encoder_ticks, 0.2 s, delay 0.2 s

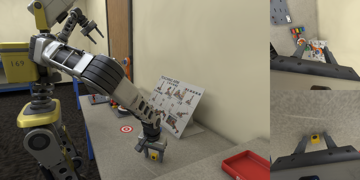R joints 73 62 -119 87 -95 34 170, 415 -364 756, 17 13 -98, -63 78 0, 56. L joints 123 82 -69 132 -81 101 121, 343 311 1264, 64 0 -77, 72 -33 61, 60. Torso joints 464. Base. Camera 114 -858 1242, 38 88 -29, 92 -40 -1
2880,2756,689,3041,964,2431,3977,56,3445,2984,1259,3546,1122,3194,3424,60,464,0,0,2048

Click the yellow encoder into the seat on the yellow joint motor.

2881,2756,689,3041,964,2431,3977,0,3445,2984,1259,3546,1122,3194,3423,60,464,0,0,2048
